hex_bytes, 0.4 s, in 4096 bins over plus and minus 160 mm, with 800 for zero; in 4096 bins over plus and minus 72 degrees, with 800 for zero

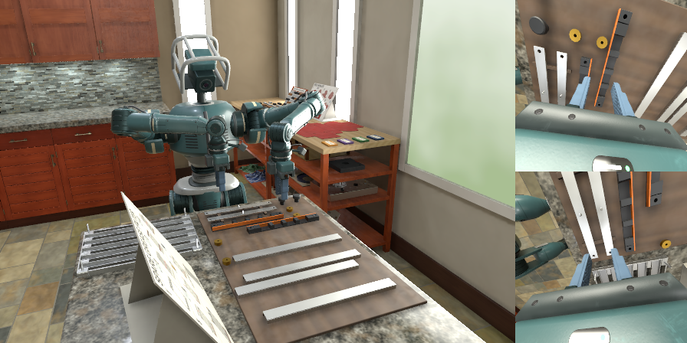R -144 476 1232, 0 100 0, 33 0 -94, 36. L 63 493 1180, 0 100 0, 33 0 -94, 39. Base. Camera 1524, -1 33 94, 100 3 0

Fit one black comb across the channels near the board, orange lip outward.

800800800800800800AC17F48F0AC2800800800A52800800800
